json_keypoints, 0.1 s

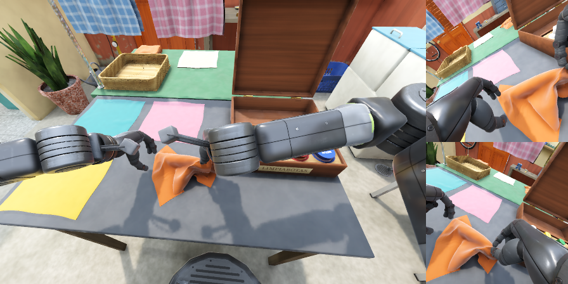R 400 63 903, 0 28 -96, 100 1 0, 0, tips 16 40 123, 17 55 125, 7 45 62, -10 43 56, -22 42 51. L 406 233 875, 4 -17 -98, -100 -1 -4, 44, tips 15 -18 124, 24 -77 125, 6 -77 125, -10 -40 66, -22 -39 59. Base. Head 5 42. Camera 141 9 1284, 64 6 -76, 9 -100 -1
{"right": {"points": [400.7, 29.5, 1018.7, 390.1, 62.5, 903.4, 410.1, 62.7, 903.4], "thumb": [15.5, 39.6, 123.4], "index": [16.7, 54.5, 124.6], "middle": [6.5, 45.3, 62.3], "ring": [-10.0, 43.5, 55.9], "little": [-22.0, 42.1, 50.9]}, "left": {"points": [401.4, 253.5, 992.7, 374.1, 232.4, 873.3, 438.1, 232.9, 875.8], "thumb": [14.9, -17.5, 124.2], "index": [23.8, -76.5, 125.5], "middle": [6.3, -76.6, 125.4], "ring": [-9.9, -40.4, 65.9], "little": [-21.6, -39.5, 59.1]}, "base": [0.0, 0.0, 0.000], "head": [0.086, 0.735]}

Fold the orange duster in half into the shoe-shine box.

{"right": {"points": [400.7, 29.6, 1018.7, 390.1, 62.6, 903.4, 410.1, 62.8, 903.4], "thumb": [17.5, 56.4, 116.9], "index": [19.5, 37.8, 117.3], "middle": [6.5, 45.3, 62.4], "ring": [-10.1, 42.8, 55.2], "little": [-21.6, 42.1, 51.1]}, "left": {"points": [403.3, 245.9, 973.7, 376.0, 224.8, 854.3, 440.2, 225.3, 856.8], "thumb": [14.6, -17.1, 124.2], "index": [23.9, -76.0, 125.5], "middle": [6.3, -76.4, 125.4], "ring": [-9.9, -40.5, 65.5], "little": [-21.4, -39.5, 59.1]}}
